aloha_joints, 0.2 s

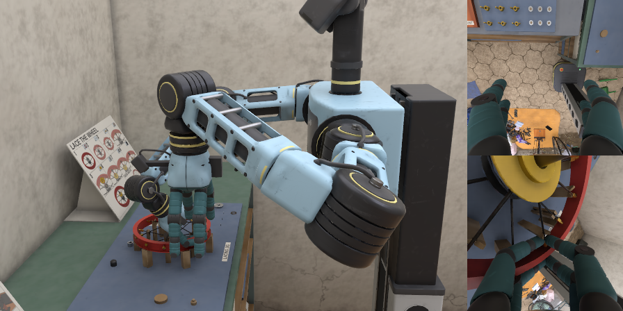R joints 91 5 -128 65 -58 96 10, 404 -122 85, -54 -37 -76, -56 -52 65, 0, tips 18 -8 129, 19 7 129, -19 6 129, -19 -5 129. L joints 98 88 -71 127 -72 111 -47, 331 341 333, 0 0 -100, 0 -100 0, 112, tips 19 66 131, 19 -66 131, -19 -66 131, -19 66 131. Torso joints 753. Base. Camera 201 1058 683, 8 -95 -30, -100 -8 -2
[1.714, 1.537, -1.233, 2.222, -1.262, 1.945, -0.826, 1.00, 0.019, 0.066, 0.131, 0.019, -0.066, 0.131, -0.019, -0.066, 0.131, -0.019, 0.066, 0.131, 1.591, 0.083, -2.226, 1.128, -1.015, 1.677, 0.169, 0.00, 0.018, -0.008, 0.129, 0.019, 0.007, 0.129, -0.019, 0.006, 0.129, -0.019, -0.005, 0.129, 0.753, 0.000, 0.000, 0.000]

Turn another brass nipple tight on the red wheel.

[1.701, 1.536, -1.223, 2.225, -1.264, 1.943, -0.824, 1.00, 0.019, 0.066, 0.131, 0.019, -0.066, 0.131, -0.019, -0.066, 0.131, -0.019, 0.066, 0.131, 1.698, 0.282, -2.203, 1.437, -1.076, 1.430, 0.116, 0.00, 0.018, 0.002, 0.125, 0.019, -0.011, 0.120, -0.019, -0.010, 0.120, -0.019, 0.011, 0.120, 0.755, 0.000, 0.000, 0.000]
